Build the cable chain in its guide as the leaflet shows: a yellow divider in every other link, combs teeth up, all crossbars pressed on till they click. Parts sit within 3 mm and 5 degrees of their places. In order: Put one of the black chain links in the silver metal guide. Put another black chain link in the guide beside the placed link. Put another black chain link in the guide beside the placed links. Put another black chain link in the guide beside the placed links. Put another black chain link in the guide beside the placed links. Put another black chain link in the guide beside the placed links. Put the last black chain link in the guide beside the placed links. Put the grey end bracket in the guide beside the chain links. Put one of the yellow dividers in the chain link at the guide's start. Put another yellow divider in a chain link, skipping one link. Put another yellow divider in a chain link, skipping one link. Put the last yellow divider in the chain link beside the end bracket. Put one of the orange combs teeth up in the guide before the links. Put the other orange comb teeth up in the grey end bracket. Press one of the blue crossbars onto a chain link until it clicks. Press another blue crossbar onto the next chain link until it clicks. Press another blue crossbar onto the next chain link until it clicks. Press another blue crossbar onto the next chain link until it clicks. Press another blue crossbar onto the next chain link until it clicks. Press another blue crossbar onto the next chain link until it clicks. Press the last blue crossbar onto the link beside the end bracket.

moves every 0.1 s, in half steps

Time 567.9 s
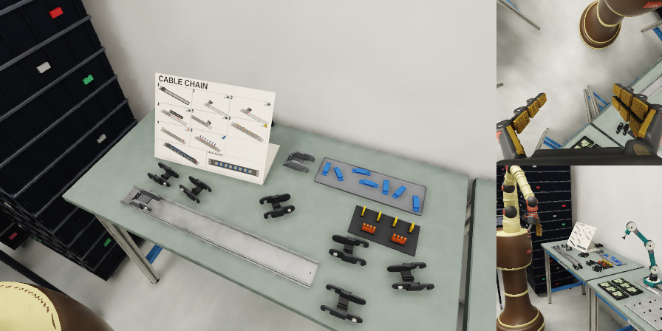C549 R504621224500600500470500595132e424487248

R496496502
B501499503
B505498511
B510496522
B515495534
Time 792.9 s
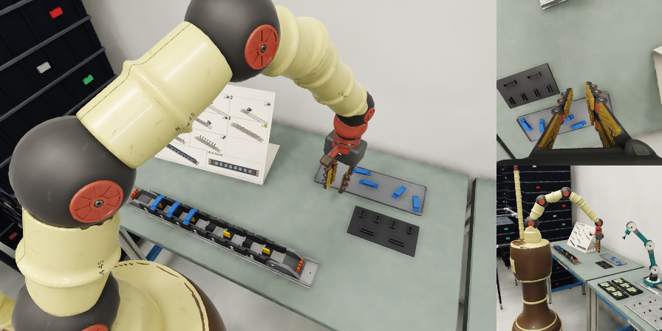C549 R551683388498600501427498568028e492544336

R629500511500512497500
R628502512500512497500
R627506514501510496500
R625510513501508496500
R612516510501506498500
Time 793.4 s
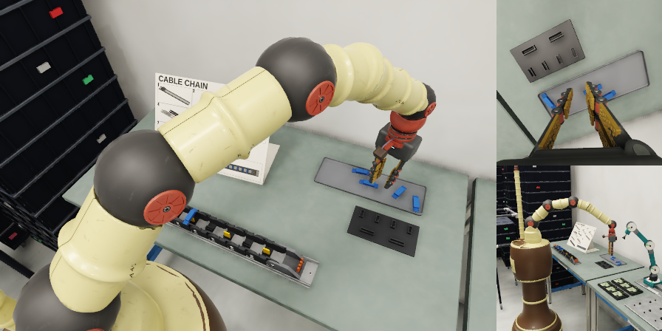C549 R585685392499600501433499574028e510564339

R593522509501504498500
R562530506
R534532505
R510526503501500496500
R500516500
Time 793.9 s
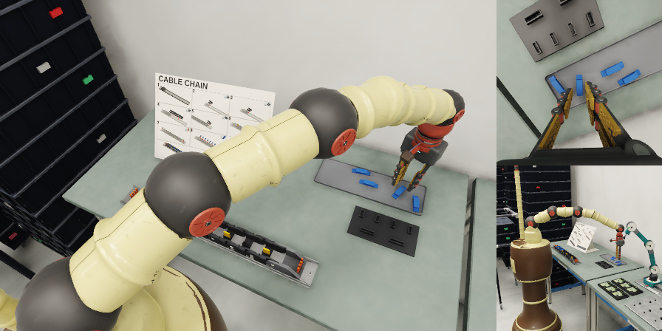C549 R601693394499600501435499576028e519583340

hold
R496500499
hold
hold
hold
hold
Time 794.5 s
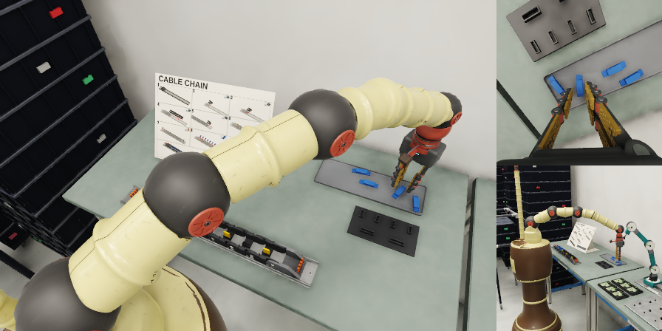C549 R601694394500600501435499576028e519583340

R493494500
R491494498
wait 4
R496496499
hold
hold
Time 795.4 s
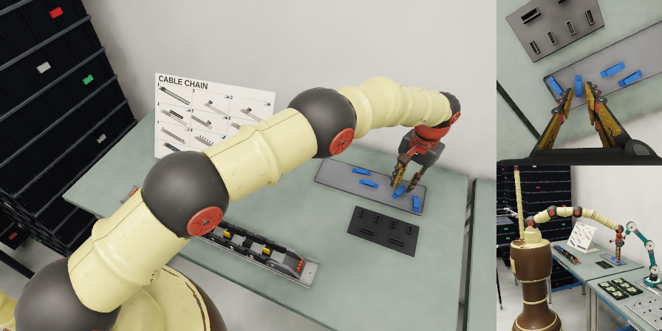C549 R600694394500600501435499576028e518582340

hold
R497512498
R498526499
R497530498500502500500
R498516499
R496504499
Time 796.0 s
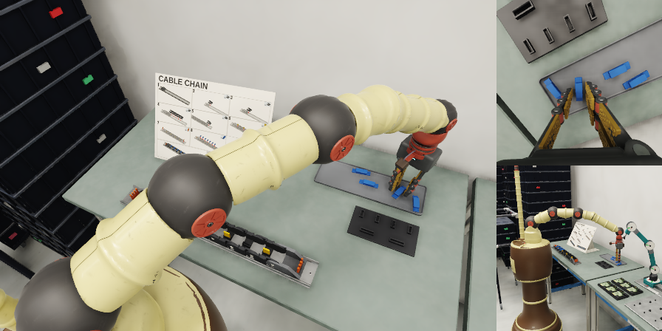C549 R600700394500600501435499576028e519586341

hold
R496496499
hold
hold
hold
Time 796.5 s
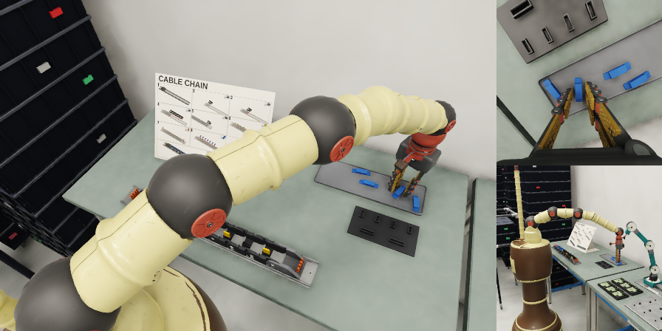C549 R600700394500600501435499576028e519587341

R497494498500500500479
hold
hold
hold
hold
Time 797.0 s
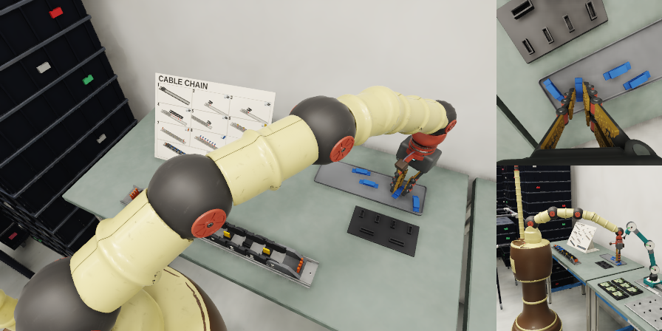C549 R600700394500600501435499576016e519587341

hold
hold
hold
hold
hold
R496470499
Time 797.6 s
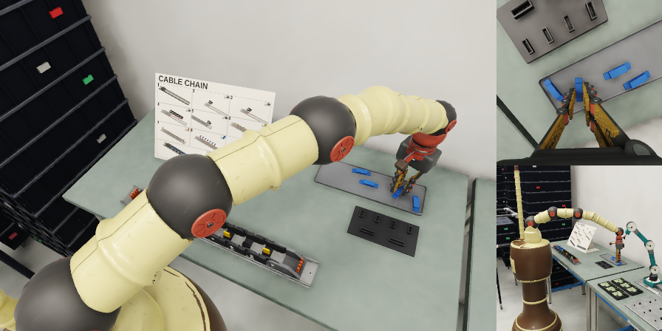C549 R600700394499600501435499576015e519587341

R490442497
R463426493
R426434485500498500500
R397450481500496500500
R381464479499494502500
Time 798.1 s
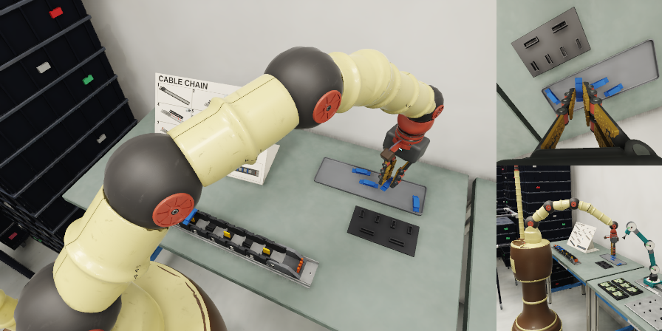C549 R584685391501600502434499575015e510564338

R372478478498492503500
R368484480498488503500
R367488479500488503500
R365490477500488503500
R365490475499488502500
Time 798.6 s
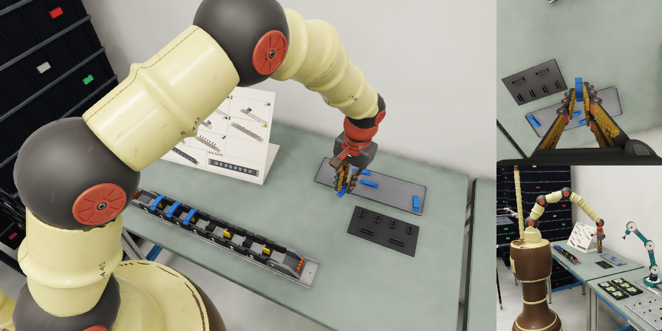C549 R551682385501600502427499568015e492543334

R363490476498486503500
R365490477498486503500
R367492479499488502500
R365492477500488503500
R365492477500488503500
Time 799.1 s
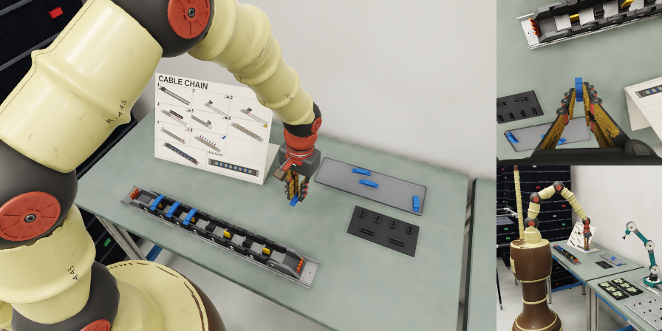C549 R516680379501600501420500559015e473530330

R366492476500488503500
R368492477499486502500
R368492477499486502500
R367494479500488503500
R365498477499488504500
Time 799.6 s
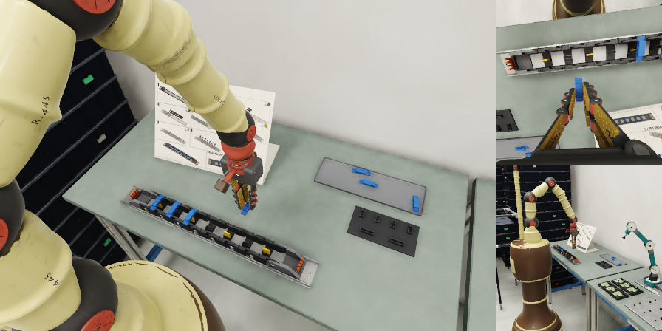C549 R481679372501600501413500550015e455521325

R368502477499490504500
R381508479500492503500
R397516481500494503500
R428526487
R458534493
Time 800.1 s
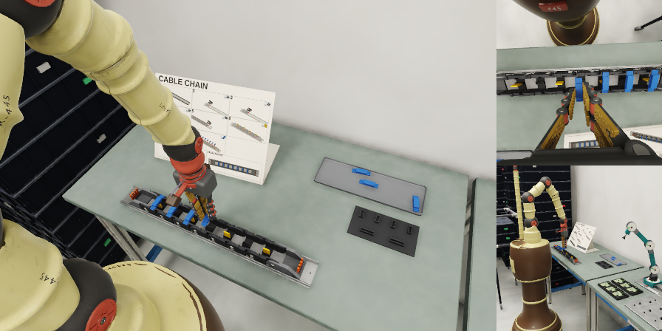C549 R455684367501600501411500545015e442519324

R482532497
R496520499
R500508497
hold
hold
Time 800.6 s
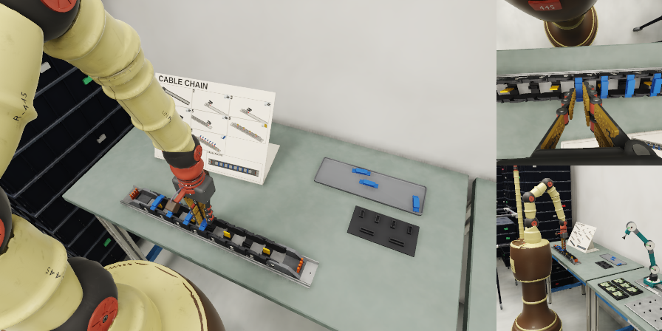C549 R454688368500600501411499545015e442522328

hold
hold
R501498498
hold
R505498496
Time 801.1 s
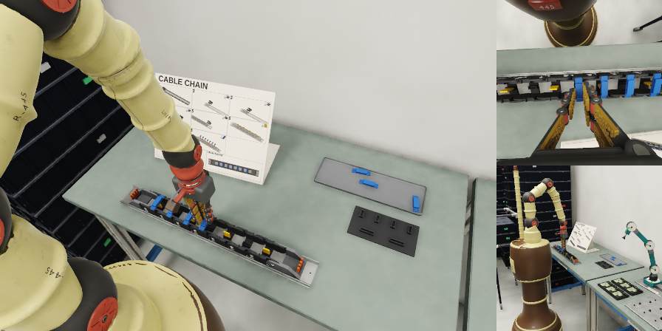C549 R454688368500600501411499545015e442522328

R505498496
hold
R501498498
hold
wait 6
R501500498
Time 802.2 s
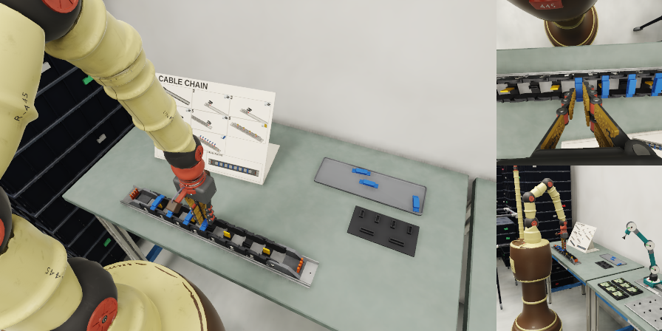C549 R454689368500600501411499545015e443523328

R502502497500498500500
R502504497
R501506498
R501508498
R500510497
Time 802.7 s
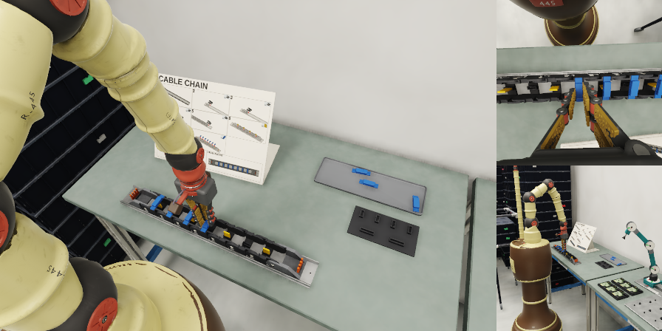C549 R455691368500600501410500544015e443524330

R500510497
R500512497
R501496498
hold
hold
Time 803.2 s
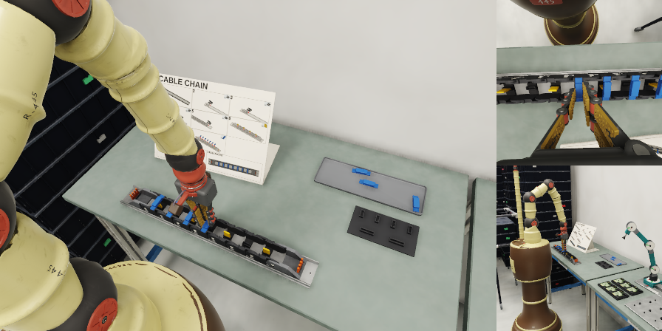C549 R454692368500600501410499544015e443525330

R501498496
hold
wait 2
R501496498500500500510
R501496498500500500509
hold
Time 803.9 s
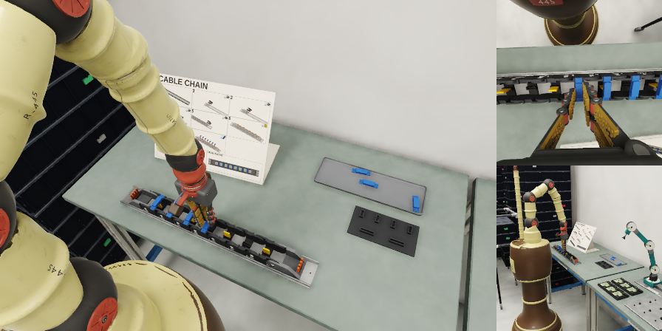C549 R455692368500600501410499544015e443525330

hold
hold
hold
hold
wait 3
R504472498
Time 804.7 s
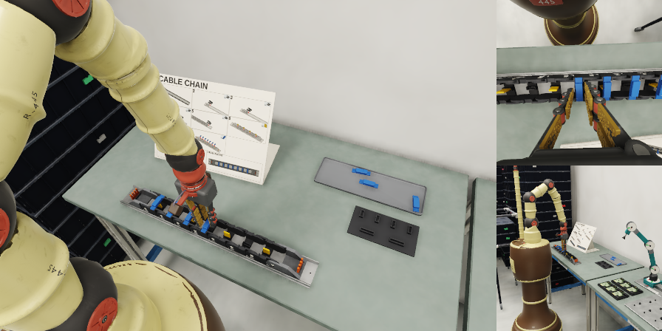C549 R455692368500600501410500544024e443525330

R516448499500500500504
R553446502
R592466503
R623482509500498500500
R636490511
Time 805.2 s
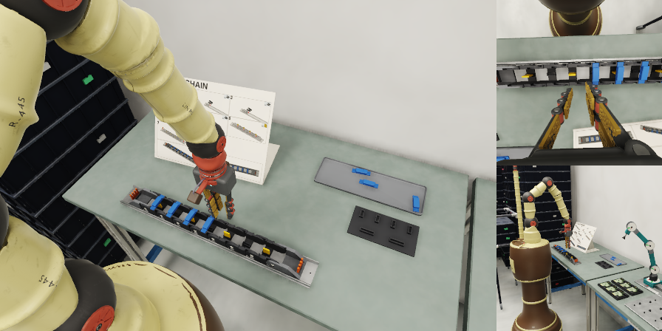C549 R471682369499600501410499544028e450520324

R639496511498496499500
R638498508
R637498507500496497500
R638498508500494497500
R638500508500494497500
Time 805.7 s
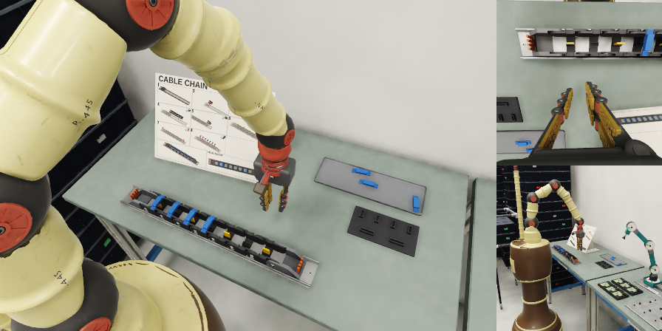C549 R507682373498600501408498540028e468526327

R639502511500496497500
R637502509500496497500
R637500509500496497500
R637500509501496498500
R637500509501494498500
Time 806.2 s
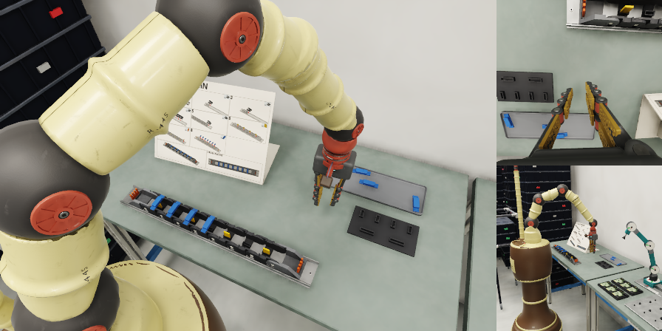C549 R543683377498600501407498536028e487537330

R637500509
R636500511501496496500
R635502513501496496500
R633502511500494497500
R634506510
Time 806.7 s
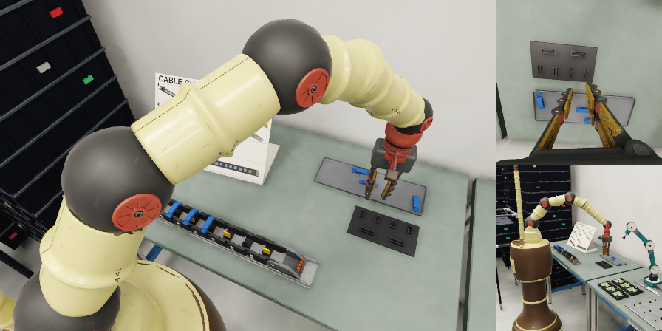C549 R578684380498600501405498532028e506555332

R632510510501496496500
R620518509
R601522508
R568530503
R538534503
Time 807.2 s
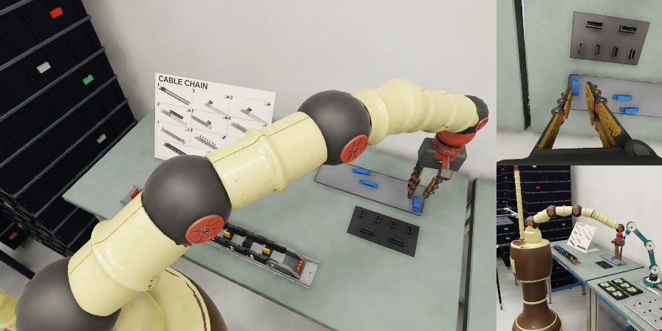C549 R607690383498600501405498530028e522581334

R513528502
R502516501501498498500
R497506498
hold
hold
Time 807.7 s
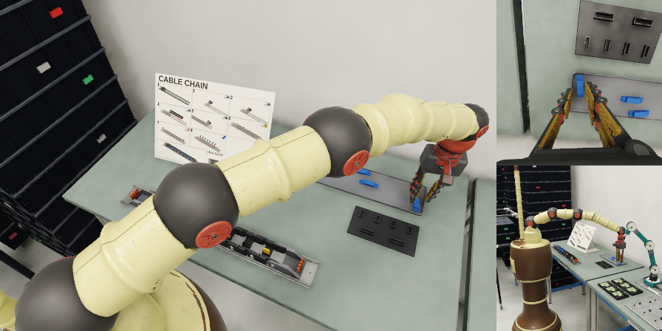C549 R609694383499600501404498529028e524587334

hold
hold
R496496499
R493496500
R490494500
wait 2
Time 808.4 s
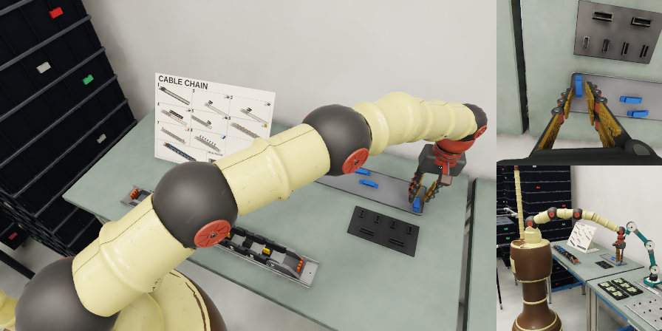C549 R609694384499600501404498529028e523586335

hold
hold
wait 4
R495510496
R495522496
R494526498
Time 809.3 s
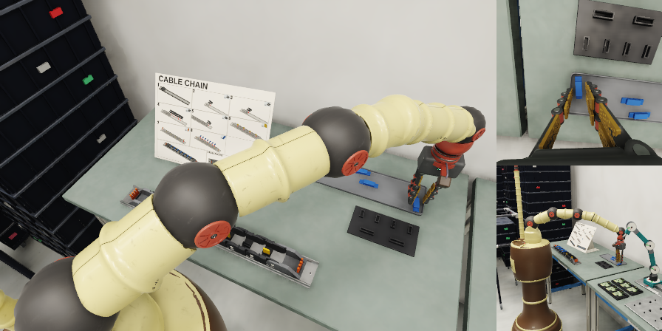C549 R609697383499600501404498529028e523588335

R497516500500500497500
R496506499
hold
hold
hold
R497498498500500500479
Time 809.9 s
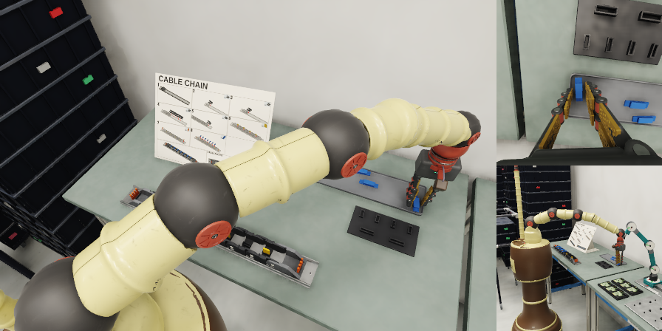C549 R609700383500600501404500529028e523589335

hold
hold
hold
hold
R494498498
hold
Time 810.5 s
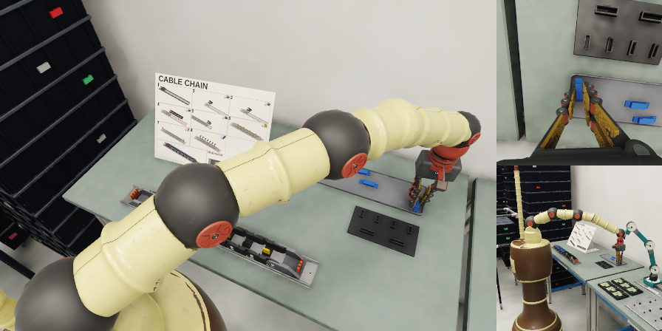C549 R609700383500600501404500529016e523589335

hold
hold
hold
R496470499
R490444497
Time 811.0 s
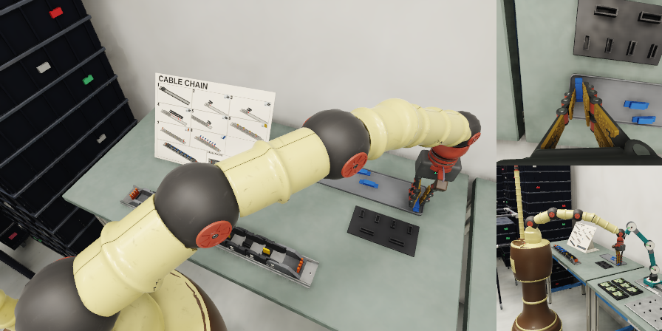C549 R608699383499600501404499529015e523588335

R464426495
R427432488
R397448484499502502500
R384462482
R375478480500504503500
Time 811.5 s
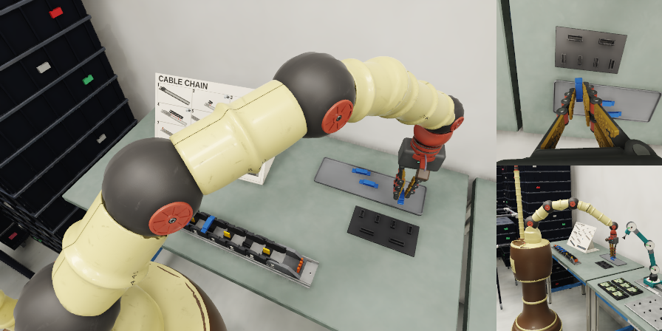C549 R590685380501600501405500530015e511561332

R374484482500504503500
R370490481498504503500
R370490481498506503500
R370490481499506502500
R370490481500506503500
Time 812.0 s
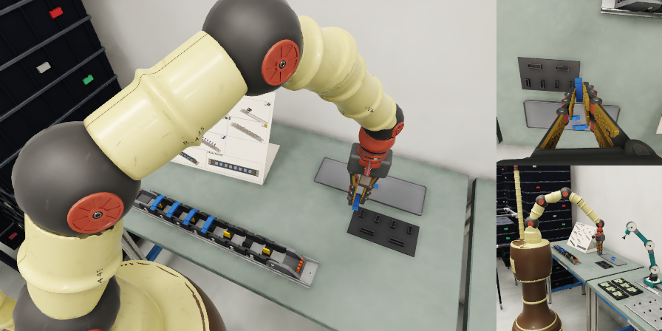C549 R557682375501600501406500535015e493541329

R368492480500506503500
R370492481
R371492479499504502500
R370492481499506502500
R370492481500506503500
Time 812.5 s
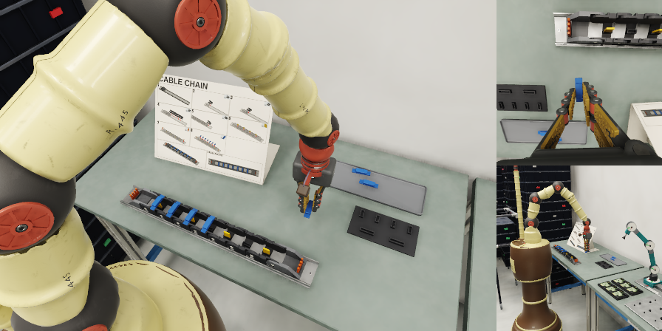C549 R523681369501600501408500539015e475528325

R370492481500506503500
R370494481
R371494482499504502500
R373498480500506503500
R374502482500506503500
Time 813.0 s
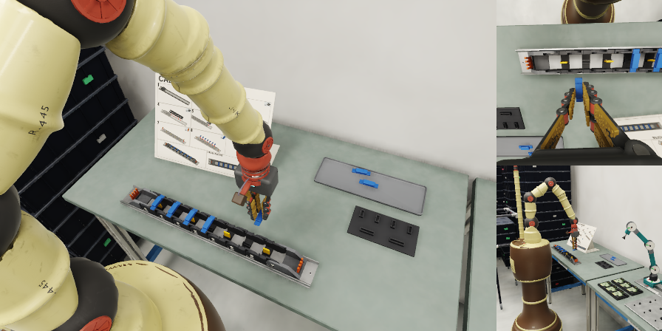C549 R490680364501600501410501543015e457520320

R384510482
R402516485
R433528490
R462534494
R487530498500502503500
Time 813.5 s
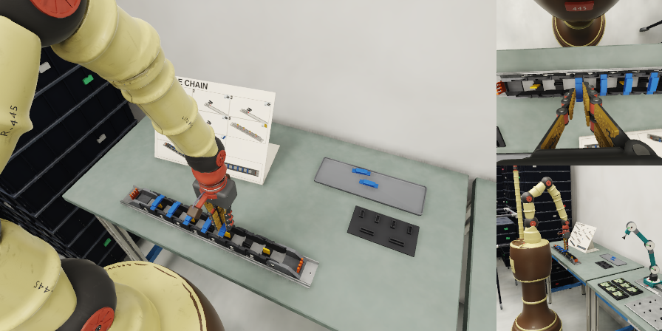C549 R468686361501600501410500545015e449521322

R497518498
R500508497
hold
hold
hold
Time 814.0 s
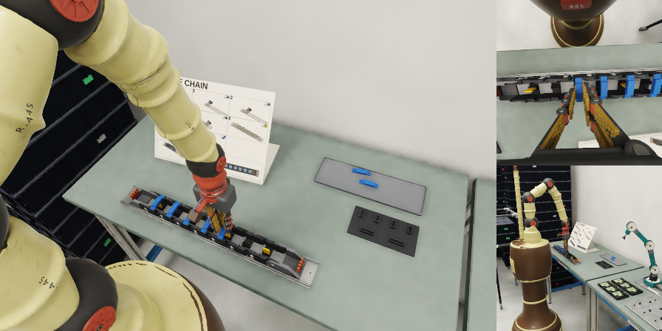C549 R467689360500600501411500545015e449522324

hold
hold
R504498498
R505498496
R505498496
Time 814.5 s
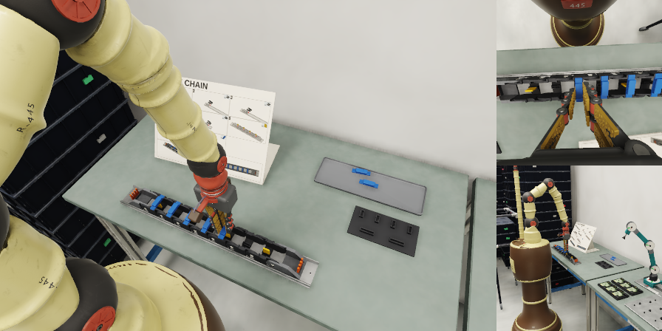C549 R468689360500600501411500545015e450523324

hold
hold
hold
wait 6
R502500497502498501500
R502502497
